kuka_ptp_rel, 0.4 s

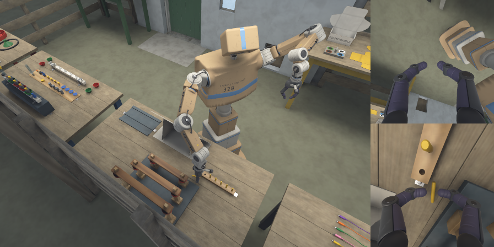R joints 80 43 -113 60 -62 11 151, 412 -438 876, -6 4 -100, 76 -64 -7, 20, tips 0 -19 130, 0 18 130. L joints 145 35 -117 126 -73 38 -127, 307 262 1204, 2 4 -100, -53 -85 -5, 20, tips 0 19 146, 0 -18 147. Torso joints 616. Base. Camera 925 -723 2200, -57 23 -79, 42 91 -4

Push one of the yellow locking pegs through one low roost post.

R: PTP_REL {A1 -2.88, A2 -2.03, A3 -0.19, A4 -4.16, A5 2.18, A6 0.84, A7 -1.20}
R: GRIP(19.5)
L: PTP_REL {A1 0.03, A2 0.03, A3 0.03, A4 0.07, A5 0.00, A6 0.01, A7 0.06}
L: GRIP(20.9)
